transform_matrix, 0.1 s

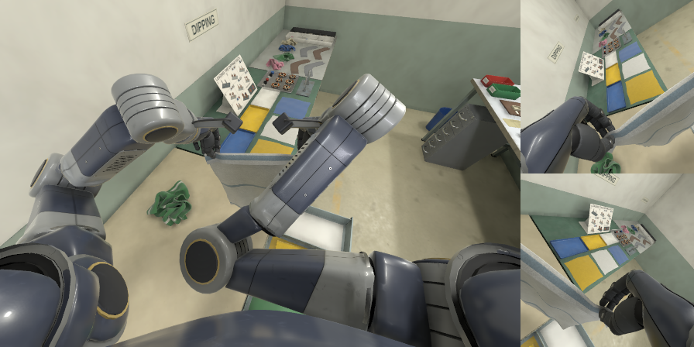R 423 -116 1304, 0 0 -100, 100 6 0, 1, tips 15 40 123, 21 57 125, 4 56 125, -13 51 122, -28 52 109. L 423 125 1304, 0 -1 -100, -100 5 0, 0, tips 14 -41 123, 21 -56 125, 4 -56 124, -12 -51 122, -28 -53 109. Base. Head 0 54. Camera 109 1 1651, 58 0 -82, 0 -100 0
right matrix: -0.057 0.998 0.003 0.423 0.998 0.057 -0.005 -0.116 -0.005 0.003 -1.000 1.304; gripper: 0.001; thumb: 0.015 0.040 0.123; index: 0.021 0.057 0.125; middle: 0.004 0.056 0.125; ring: -0.013 0.051 0.122; little: -0.028 0.052 0.109
left matrix: -0.048 -0.999 0.000 0.423 -0.999 0.048 -0.005 0.125 0.005 -0.001 -1.000 1.304; gripper: 0.000; thumb: 0.014 -0.041 0.123; index: 0.021 -0.056 0.125; middle: 0.004 -0.056 0.124; ring: -0.012 -0.051 0.122; little: -0.028 -0.053 0.109
base: 0.000 0.000 0.000
head: 0.000 0.950

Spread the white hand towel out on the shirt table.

right matrix: -0.057 0.998 0.004 0.422 0.998 0.057 -0.006 -0.115 -0.006 0.003 -1.000 1.304; gripper: 0.000; thumb: 0.017 0.055 0.117; index: 0.020 0.047 0.122; middle: 0.004 0.050 0.123
left matrix: -0.048 -0.999 0.001 0.422 -0.999 0.048 -0.005 0.126 0.005 -0.001 -1.000 1.304; thumb: 0.017 -0.054 0.118; index: 0.021 -0.046 0.121; middle: 0.004 -0.053 0.123; ring: -0.012 -0.052 0.122
base: -0.022 0.004 0.085
head: 0.002 0.950
